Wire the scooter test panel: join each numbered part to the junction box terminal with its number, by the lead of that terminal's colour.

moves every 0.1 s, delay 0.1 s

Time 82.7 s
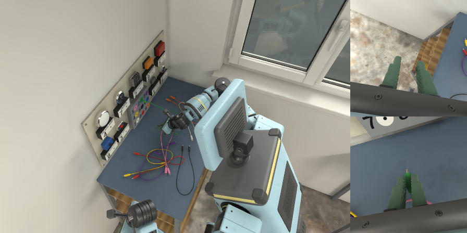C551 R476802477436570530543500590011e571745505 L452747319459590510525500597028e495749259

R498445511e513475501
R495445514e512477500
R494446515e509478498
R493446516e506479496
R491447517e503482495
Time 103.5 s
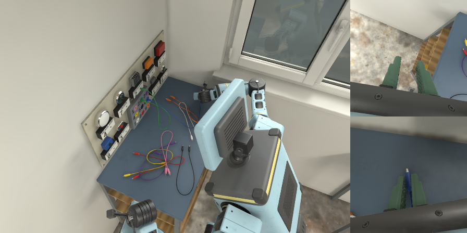C551 R542809550490570570599500514012e623756513 L453747318459590510525500597028e495749259

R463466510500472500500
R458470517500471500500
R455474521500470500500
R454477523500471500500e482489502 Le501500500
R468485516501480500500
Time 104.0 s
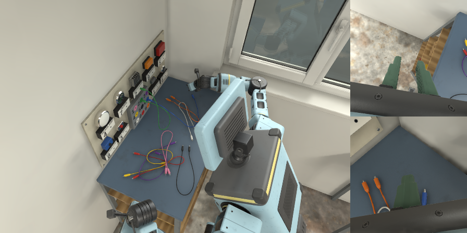C551 R519793558456571555578500563000e619752514 L452747318459590510525500597028e495749259

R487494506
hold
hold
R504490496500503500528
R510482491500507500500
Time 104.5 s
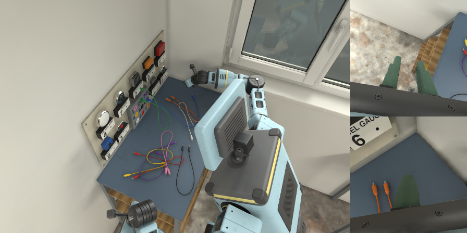C551 R517790559453571553575499567000e618751514 L452747319459591510525500597028e495749259

R520487483500513500500
R529500477500517500500
R532518478500517500500
R530534482499516500500
R523541489499514500500
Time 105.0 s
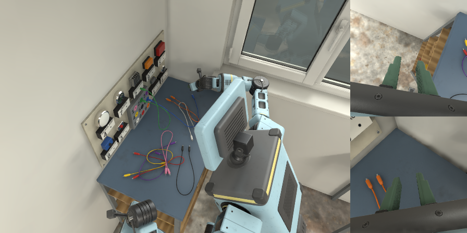C551 R531794549469571564590500544028e625754513 L452747318459590510525500597028e495749259

R517540495500513500500
R508532502500510500500
R501522506500507500500
R499511505
hold
